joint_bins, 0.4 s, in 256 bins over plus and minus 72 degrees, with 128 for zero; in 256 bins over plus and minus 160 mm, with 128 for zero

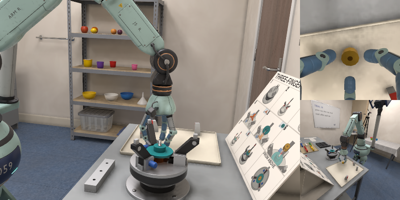R joints -18 32 97 -4 42 -122, 476 160 45, 0 0 -100, -79 61 0, 46, tips 0 -31 147, 27 16 147, -27 15 147. Torso joints 230. Base. Camera 595 -646 372, -18 95 -24, 98 20 4

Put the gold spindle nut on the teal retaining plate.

128 132 128 128 124 128 83 128 128 128 128 128 128 128 128 128 128 128 128 128
